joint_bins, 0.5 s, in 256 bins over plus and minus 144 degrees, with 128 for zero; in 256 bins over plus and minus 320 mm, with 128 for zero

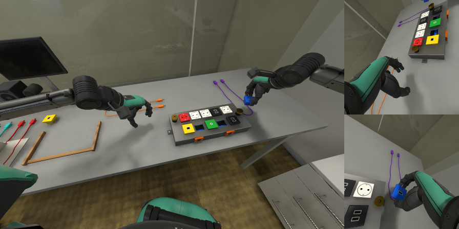R joints 90 57 -83 99 58 -63 47, 605 -238 910, 0 -2 -100, 100 2 0, 39, tips 16 19 125, 24 73 125, 6 73 126, -10 43 56, -22 42 51. L joints 67 86 -65 139 63 -56 36, 411 209 903, 0 0 -100, -91 41 0, 55, tips 15 -12 124, 23 -82 125, 6 -82 126, -10 -41 66, -22 -39 60. Torso joints 217. Base. Head 12 40. Camera 150 17 1264, 64 16 -75, 20 -98 -3

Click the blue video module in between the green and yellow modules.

128 124 127 142 124 123 137 66 127 128 128 128 128 128 128 128 128 128 128 128 128 128 128 128 143 127 127 123 126 149 148 128 128 128 128 128 128 128 128 128 128 128 128 128 128 128 128 128 128 128 128 128
